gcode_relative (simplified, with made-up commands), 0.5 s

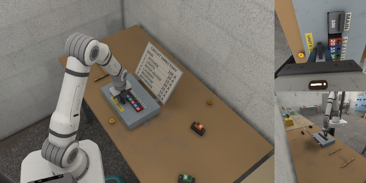R 406 -295 931, 0 0 -100, 35 -94 0, 25. Base. Camera -388 -218 2019, 60 -13 -79, -24 -97 -2

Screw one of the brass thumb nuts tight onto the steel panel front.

G91 G1 X-0.1 Y0.3 Z17.7 A0.0 B0.0 C0.5 S27.7
